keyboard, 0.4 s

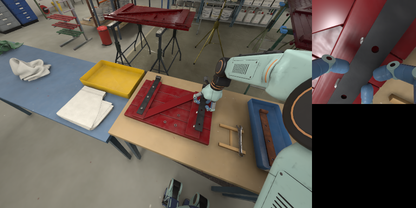R 272 520 366, -4 100 1, 93 4 -36, 33, tips 0 -31 134, 16 14 130, -15 14 130. Base. Camera 582, 0 81 58, 100 0 0

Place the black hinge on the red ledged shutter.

> a10 f2 w1 l1 x15
